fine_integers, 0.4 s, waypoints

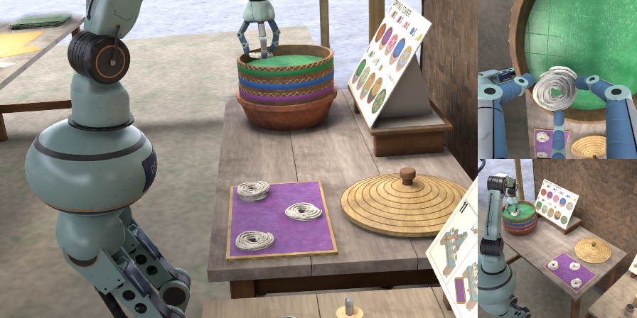R 379 330 241, 0 0 -100, 91 -41 0, 69, tips 0 -46 147, 32 19 146, -37 25 146. Base. Camera 387 -1579 690, -5 92 -38, 100 2 -8
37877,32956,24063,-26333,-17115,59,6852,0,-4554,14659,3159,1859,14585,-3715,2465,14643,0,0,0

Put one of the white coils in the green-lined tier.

38306,33091,22311,-26258,-17250,-64,5735,0,-4143,14589,3200,1868,14547,-3407,1777,14590,-31,30,-1
